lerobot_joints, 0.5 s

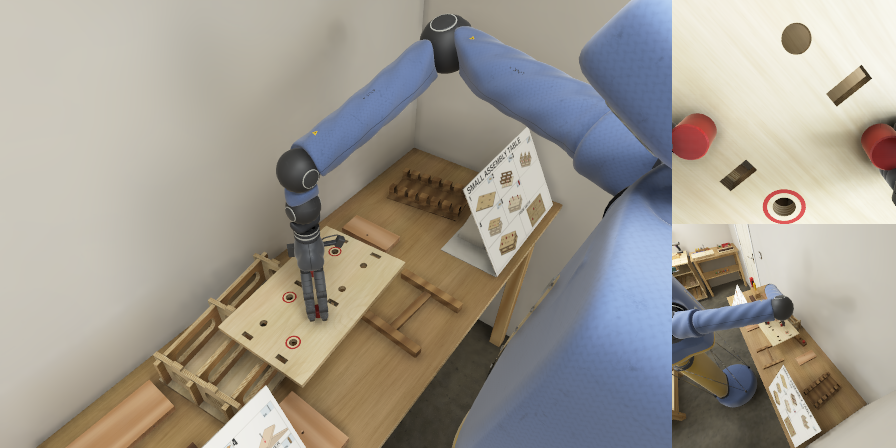R joints 96 19 -112 108 -70 0 34, 672 3 175, 0 -1 -100, -80 60 0, 146, tips 0 -85 178, 15 87 179, -15 82 180. Torso joints 856. Base. Camera 45 472 1083, 56 -49 -67, -70 -72 -5
{"j1.pos": 96.2, "j2.pos": 19.4, "j3.pos": -111.8, "j4.pos": 107.6, "j5.pos": -70.0, "j6.pos": -0.4, "j7.pos": 33.6, "grip.pos": 96, "thumb_x.pos": 0.0, "thumb_y.pos": -84.5, "thumb_z.pos": 178.3, "index_x.pos": 15.2, "index_y.pos": 86.7, "index_z.pos": 178.7, "middle_x.pos": -15.2, "middle_y.pos": 82.2, "middle_z.pos": 180.0, "t1.pos": 856.3, "forward.pos": 0.0, "left.pos": 0.0, "turn_left.pos": 0.0}

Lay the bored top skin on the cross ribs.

{"j1.pos": 96.5, "j2.pos": 10.4, "j3.pos": -110.9, "j4.pos": 95.3, "j5.pos": -70.4, "j6.pos": 4.2, "j7.pos": 27.9, "grip.pos": 86, "thumb_x.pos": 0.0, "thumb_y.pos": -56.6, "thumb_z.pos": 183.4, "index_x.pos": 15.2, "index_y.pos": 61.7, "index_z.pos": 183.7, "middle_x.pos": -15.2, "middle_y.pos": 62.4, "middle_z.pos": 183.8, "t1.pos": 846.2, "forward.pos": -0.1, "left.pos": 0.0, "turn_left.pos": 0.0}
